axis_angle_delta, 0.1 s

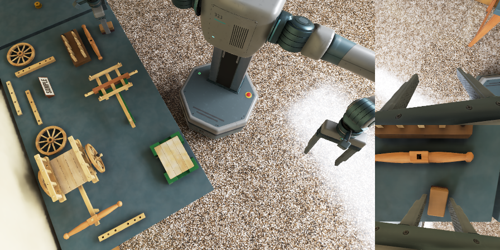R 187 -658 26, 0 0 -100, -68 -74 0, 56. L 430 519 220, 28 11 -95, 2 -99 -11, 100. Base. Camera 812 152 1136, -28 -14 -95, -45 89 0

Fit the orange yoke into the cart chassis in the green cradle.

right position: 0.2 -0.1 2.3; rotation: 0.00 0.01 -1.00 2.0
left position: 0.0 0.0 0.0; rotation: -0.99 -0.10 -0.08 0.1
base: 0.0 0.0 0.0
